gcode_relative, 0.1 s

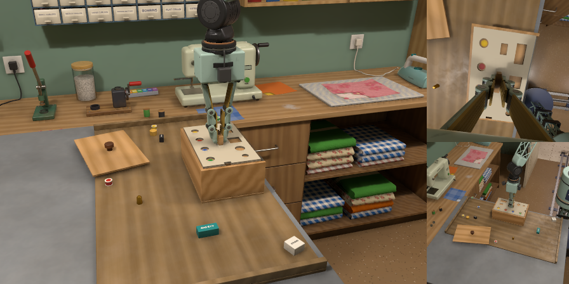R 542 -499 142, 0 0 -100, -100 0 0, 13. Camera 826 510 622, -23 -87 -44, -97 26 0

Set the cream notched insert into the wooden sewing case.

G91 G1 X0.0 Y0.1 Z-2.3 A0.0 B0.0 C0.0 S0.4
